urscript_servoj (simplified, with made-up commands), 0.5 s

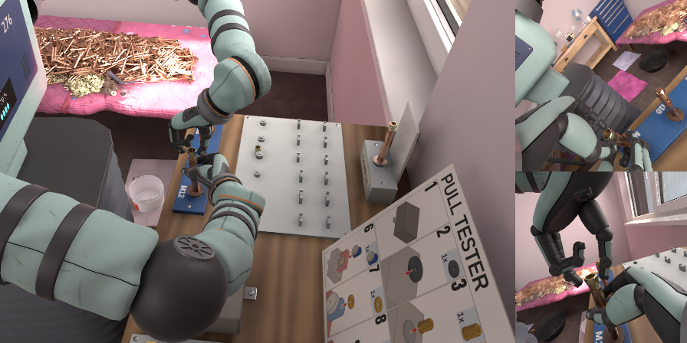R joints 76 36 -103 93 -6 33 121, 322 62 80, -76 46 -46, 52 85 0, 3, tips 13 28 105, 13 51 105, 5 37 62. L joints 81 34 -78 100 -105 116 32, 329 58 132, 0 0 -100, 98 -19 0, 12, tips 13 -22 104, 13 -57 105, 6 -37 62. Torso joints 262. Base. Camera 387 -512 668, 8 68 -72, 100 -8 4
right: servoj([1.3294, 0.6292, -1.8009, 1.6199, -0.1013, 0.5734, 2.1092])
right: rq_move(244)
right: set_thumb([0.013, 0.028, 0.105])
right: set_index([0.013, 0.051, 0.105])
right: set_middle([0.005, 0.037, 0.062])
left: servoj([1.4114, 0.5919, -1.3625, 1.7444, -1.8285, 2.0330, 0.5566])
left: rq_move(217)
left: set_thumb([0.013, -0.022, 0.104])
left: set_index([0.013, -0.057, 0.105])
left: set_middle([0.006, -0.037, 0.062])
set_torso([0.262])
set_base([0.000, 0.000, 0.0000])

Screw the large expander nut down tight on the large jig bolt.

right: servoj([1.3309, 0.6301, -1.8008, 1.6214, -0.1010, 0.5733, 2.1100])
right: rq_move(242)
right: set_thumb([0.013, 0.027, 0.105])
right: set_index([0.013, 0.052, 0.105])
right: set_middle([0.005, 0.037, 0.063])
left: servoj([1.0146, 0.7579, -0.9648, 1.9733, -1.9050, 1.6749, 1.5724])
left: rq_move(216)
left: set_thumb([0.013, -0.023, 0.104])
left: set_index([0.013, -0.056, 0.105])
left: set_middle([0.006, -0.036, 0.062])
set_base([0.000, 0.000, 0.0004])
